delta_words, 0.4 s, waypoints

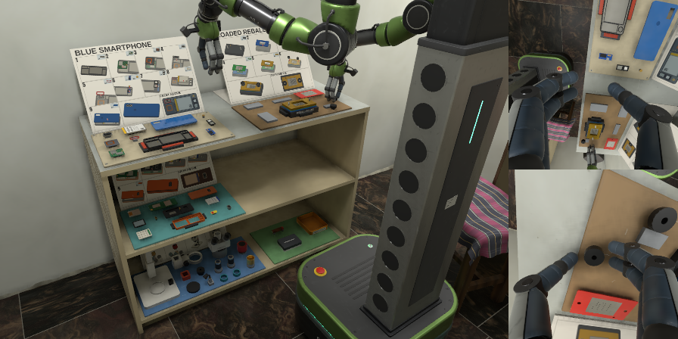R 329 578 1543, -2 100 -3, -61 -4 -79, 39, tips 0 -29 145, 12 27 146, -12 28 146. L -138 351 1195, 0 100 0, -52 1 85, 39, tips 0 28 145, 12 -28 147, -12 -28 146. Base. Camera 1365, 0 52 86, 100 0 0

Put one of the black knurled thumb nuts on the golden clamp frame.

R right 0 close 29t500514500i500486500m500486500 Lt500500500i500500500m500500500
